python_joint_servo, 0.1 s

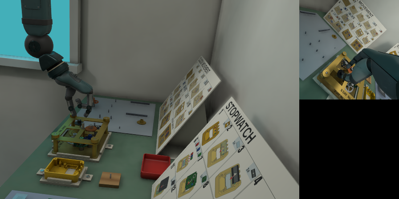R joints 28 52 127 -36 0, 464 -196 895, 0 0 -100, 88 -47 0, 11, tips 15 28 124, 15 65 125, 6 43 74. Torso joints 792. Base. Camera 258 -950 1230, 49 80 -33, 87 -49 10
arm.servo_j([0.485, 0.902, 2.215, -0.621, 0.002])
arm.gripper.move(0.011)
arm.move_thumb(0.015, 0.028, 0.124)
arm.move_index(0.015, 0.065, 0.125)
arm.move_middle(0.006, 0.043, 0.074)
torso.move(0.792)
base.move(0.000, 0.000, 0.000)

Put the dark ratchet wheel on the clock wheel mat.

arm.servo_j([0.485, 0.922, 2.204, -0.630, 0.002])
